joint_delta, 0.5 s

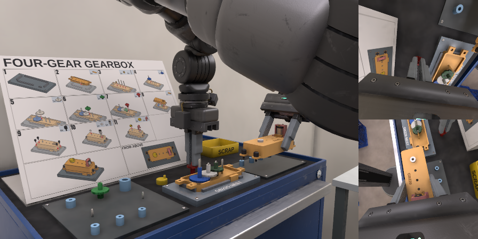R joints 97 16 -89 92 -62 26 63, 495 32 69, -22 53 -82, 92 39 0, 53. L joints 118 25 -123 102 -65 21 97, 535 216 34, 0 0 -100, -92 -39 0, 7. Torso joints 716. Camera -103 466 229, 94 -32 -15, -32 -95 0

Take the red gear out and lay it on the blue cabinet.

R500501501501500500501491 L514500505498490515497511
